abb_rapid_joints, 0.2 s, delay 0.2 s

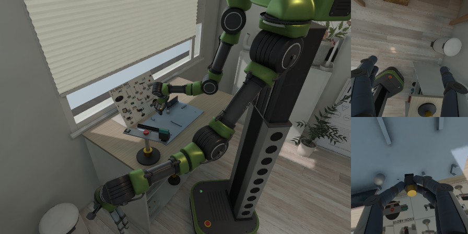R joints 19 5 77 -36 -95 -53, 453 -421 891, 18 -11 -98, 77 63 7, 16, tips 0 -17 144, 12 16 146, -12 17 147. L joints 26 31 61 38 -71 109, 671 437 1020, 9 3 -100, 79 -61 6, 126, tips 0 75 145, 12 -74 147, -12 -74 147. Torso joints 823. Base. Camera 465 862 1803, -7 -79 -60, -100 9 1
T_ROB_R: MoveAbsJ [18.9,5.3,77.5,-35.6,-94.6,-52.9], vmax, fine, tool0;
T_ROB_R: g_MoveTo 16.3;
T_ROB_R: Set_thumb [0.0,-17.0,144.1];
T_ROB_R: Set_index [11.5,16.3,146.1];
T_ROB_R: Set_middle [-11.5,16.6,146.5];
T_ROB_L: MoveAbsJ [26.2,31.0,61.3,38.4,-70.6,108.7], vmax, fine, tool0;
T_ROB_L: g_MoveTo 126.1;
T_ROB_L: Set_thumb [0.0,75.2,145.4];
T_ROB_L: Set_index [11.5,-74.1,146.5];
T_ROB_L: Set_middle [-11.5,-74.1,146.5];
Set_torso [823.1];
Set_base [0.0,0.0,0.0];

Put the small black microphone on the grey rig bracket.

T_ROB_R: MoveAbsJ [16.4,7.9,81.2,-27.1,-99.1,-37.3], vmax, fine, tool0;
T_ROB_R: g_MoveTo 0.8;
T_ROB_R: Set_thumb [0.0,5.5,133.6];
T_ROB_R: Set_index [11.5,-1.9,137.9];
T_ROB_R: Set_middle [-11.5,-3.6,137.3];
